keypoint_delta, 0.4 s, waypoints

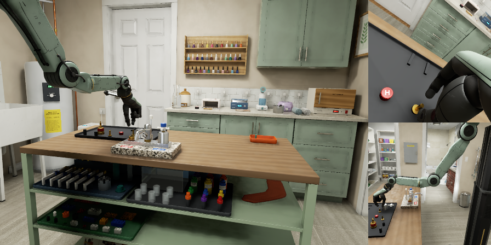R -302 240 1352, 0 100 0, 34 0 94, 12, tips 19 35 149, 21 78 150, 8 53 90, -13 48 80. Base. Camera 1143, 0 17 99, 100 -2 0

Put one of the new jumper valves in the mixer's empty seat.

R510512508500500501500500501t501500500i500499500m500500499r500500500 B500500500
